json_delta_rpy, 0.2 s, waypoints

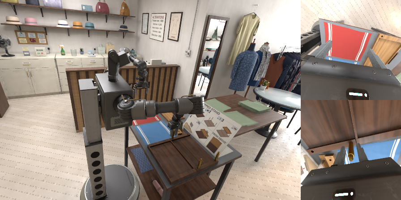R 472 -207 80, 0 0 -100, -100 -1 0, 33. L 410 330 212, 0 0 -100, 100 0 0, 110. Base. Camera -165 -959 854, 42 79 -45, 90 -43 8

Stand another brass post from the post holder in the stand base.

{"right": {"position": {"x": -0.2, "y": -0.1, "z": 2.1}, "rotation": {"roll": 0.0, "pitch": -0.4, "yaw": -0.4}, "grip": 0.34}, "left": {"position": {"x": 0.6, "y": 0.1, "z": -0.7}, "rotation": {"roll": 0.0, "pitch": 0.0, "yaw": 0.5}}}
